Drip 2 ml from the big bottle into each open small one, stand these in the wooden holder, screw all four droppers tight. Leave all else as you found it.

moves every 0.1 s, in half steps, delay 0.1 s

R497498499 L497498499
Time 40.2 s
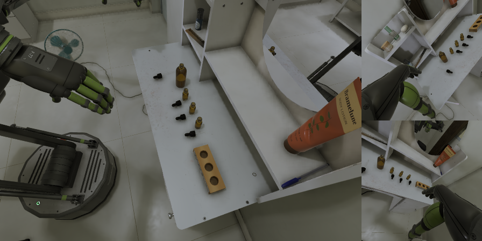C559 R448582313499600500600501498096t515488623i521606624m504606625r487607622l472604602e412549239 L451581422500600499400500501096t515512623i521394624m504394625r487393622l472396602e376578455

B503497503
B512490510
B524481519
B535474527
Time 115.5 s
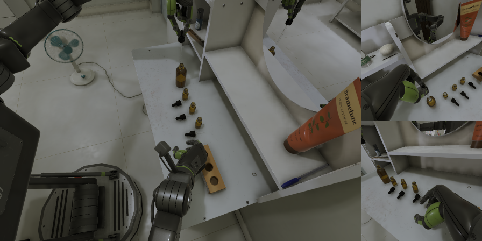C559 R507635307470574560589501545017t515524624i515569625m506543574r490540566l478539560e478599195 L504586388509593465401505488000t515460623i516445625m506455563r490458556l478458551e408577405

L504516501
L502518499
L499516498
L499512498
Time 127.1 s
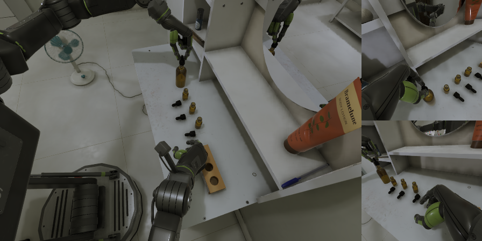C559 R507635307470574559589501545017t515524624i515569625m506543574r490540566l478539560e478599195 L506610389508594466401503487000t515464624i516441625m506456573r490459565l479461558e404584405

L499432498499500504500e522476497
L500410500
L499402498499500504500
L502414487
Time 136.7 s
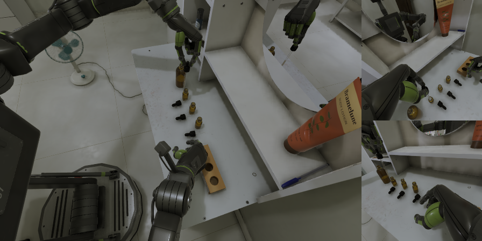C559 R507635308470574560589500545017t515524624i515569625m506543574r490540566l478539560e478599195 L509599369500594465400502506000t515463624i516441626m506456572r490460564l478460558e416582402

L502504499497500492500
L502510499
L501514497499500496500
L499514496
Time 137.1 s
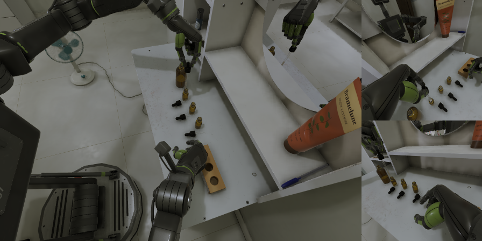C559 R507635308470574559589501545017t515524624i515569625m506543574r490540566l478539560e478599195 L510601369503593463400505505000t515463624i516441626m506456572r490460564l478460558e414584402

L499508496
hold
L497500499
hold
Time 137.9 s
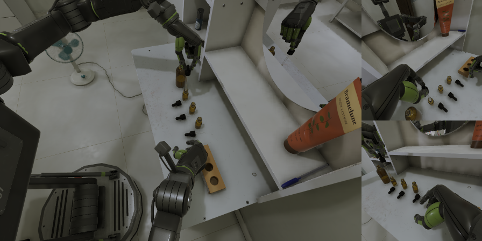C559 R507635307470574559589501545017t515524624i515569625m506543574r490540566l478539560e478599195 L510604369504593463400506506000t515463624i516443625m506456572r490460564l478460558e414584402

L499498498503498501500t501487496i502512496
L499498496t501488496m500500497r500500497l501499498
L499496496m500500497r500500497l500500498
L499484498m500500497l500500498
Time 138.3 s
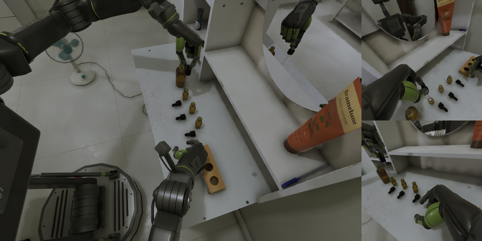C559 R507635307470574560589501545017t515524624i515569625m506543574r490540566l478539560e478599195 L510604369503593464400505505000t515460624i516445625m507456569r490459561l479459555e414584402

L498466501m500500497r500499497l500500498
L493440511
L489420523m500500497r500499498l500499498
L485420537500494500500
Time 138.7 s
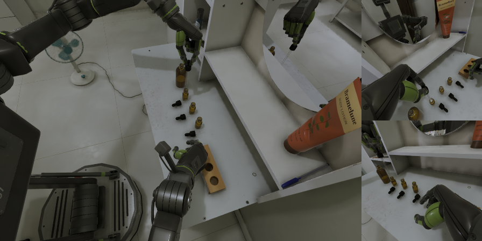C559 R507635307470574559589501545017t515524624i515569625m506543574r490540566l478539560e478599195 L510597370503593464400505505000t515460624i516445625m507456566r490459558l478459553e415582402

L482436546500488500500e489472506
L477464556501480502500m500499499r500499499l500500499
L476488559501474502500
L480504547502482499500
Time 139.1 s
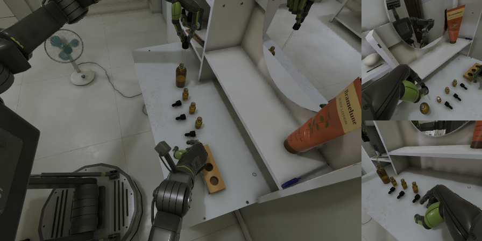C559 R507635307470574560589500545017t515524624i515569625m506543574r490540566l478539560e478599195 L506584380506593464400505496000t515460624i516445625m507455563r490458556l478458551e413577403

L487510530
L494508513500498500500
hold
hold
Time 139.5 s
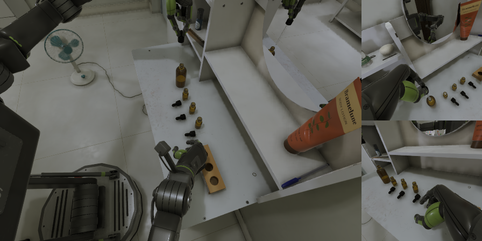C559 R507635308470574559589501545017t515524624i515569625m506543574r490540566l478539560e478599195 L503586388509593465401505487000t515460624i516445625m507455563r490457556l478458551e408577405

hold
L503500501
L507504502
L509510501
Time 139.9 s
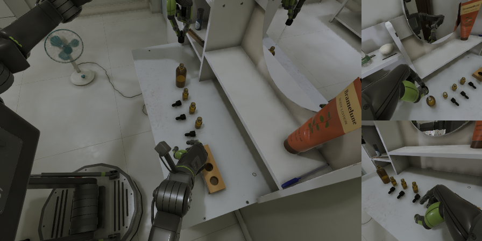C559 R507635307470574560589501545017t515524624i515569625m506543574r490540566l478539560e478599195 L504586389509593465401505487000t515460624i516445625m507455563r490457556l478458551e408577404

L506514500
L502518499
L497518499
L497514499
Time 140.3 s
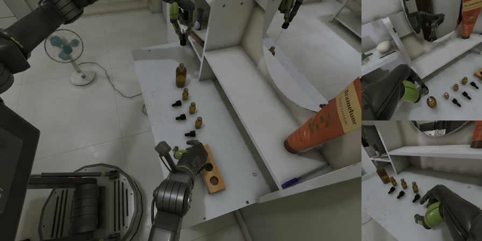C559 R507635307470574560589501545017t515524624i515569625m506543574r490540566l478539560e478599195 L505590389509593465401505487000t515460624i516445625m507455563r490457556l478458551e408579405

L499508498
hold
hold
L497498497
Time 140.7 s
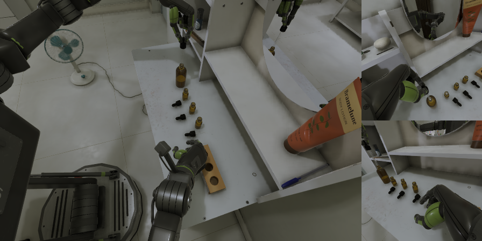C559 R507635308470574559589501545017t515524624i515569625m506543574r490540566l478539560e478599195 L506592389509593465401505487000t515460624i516445625m507455563r490457556l478458551e408579405

hold
L499500498
L499514498
L499532496
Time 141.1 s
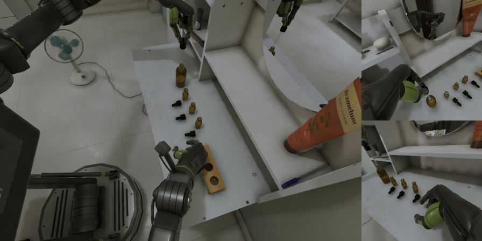C559 R507635307470574560589501545017t515524624i515569625m506543574r490540566l478539560e478599195 L505593389509593465401505487000t515460624i516445625m507455563r490457556l478458551e407579405

L497554497
L497568499
L497562499
L499542496
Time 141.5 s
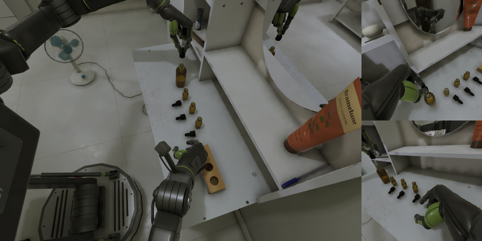C559 R507635307470574559589501545017t515524624i515569625m506543574r490540566l478539560e478599195 L505604389509593465401505487000t515460624i516445625m507455563r490457556l478458551e405583405

L499520496
hold
hold
hold
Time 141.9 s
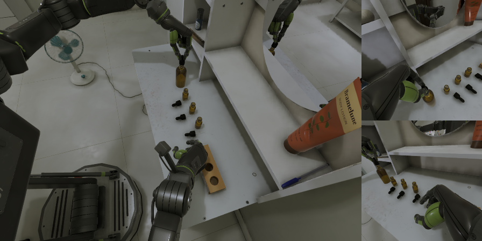C559 R507635307470574560589501545017t515524624i515569625m506543574r490540566l478539560e478599195 L505610389509593465401505487000t515460624i516445625m507455563r490457556l478458551e403584405

Lt501494498i501506498
Lt499500500i500501500
Lt500501500i500499500m499502511r500502510l501502508
Lm499502510r500502509
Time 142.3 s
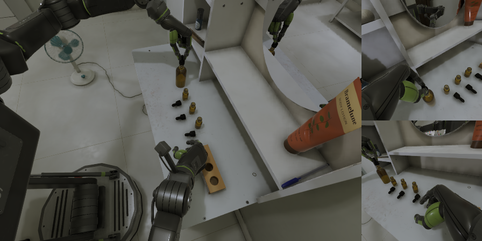C559 R507635307470574559589501545017t515524624i515569625m506543574r490540566l478539560e478599195 L505610389509593465401505487000t515462624i516443625m507455564r490458556l478459551e403584405

hold
Ll500500501
L499492498
L499484498
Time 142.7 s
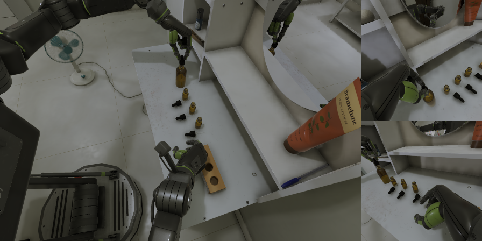C559 R507635307470574559589501545017t515524624i515569625m506543574r490540566l478539560e478599195 L505610389509593465401505487000t515463624i516442625m506457573r490459565l479461559e403584405

L499462498
L497432499e515476499
L497410499
L497402497499500498500
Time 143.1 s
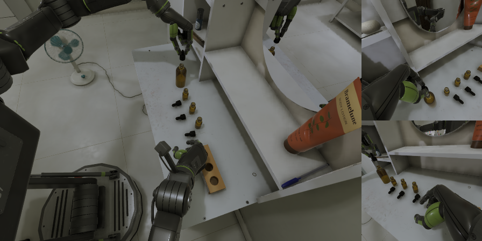C559 R507635308470574559589501545017t515524624i515569625m506543574r490540566l478539560e478599195 L505600389509593465401505487000t515463624i516442625m506457573r490459565l479461558e406580405

L501414485
L509436465
L513472445500506500500
L513514432500514500500
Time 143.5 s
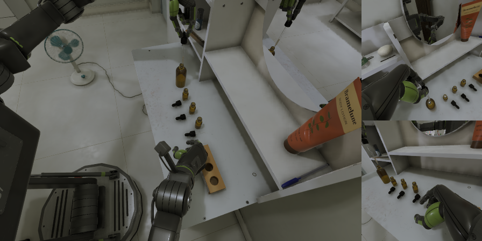C559 R507635307470574560589500545017t515524624i515569625m506543574r490540566l478539560e478599195 L507584384510593465401506488000t515463624i516442625m506457573r490459565l479461558e412577403

L511546433500520500500
L507562439500524500500
L502558455499520498500
L500542475
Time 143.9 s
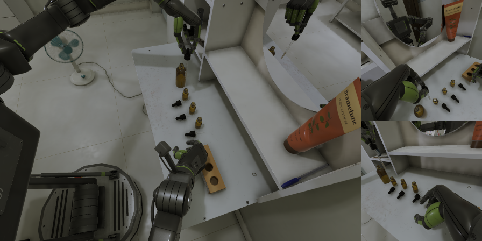C559 R507635307470574559589501545017t515524624i515569625m506543574r490540566l478539560e478599195 L509595371504593464400506503000t515463624i516442625m506457573r490459565l479461558e414582402

L500522487500502500500
hold
hold
hold
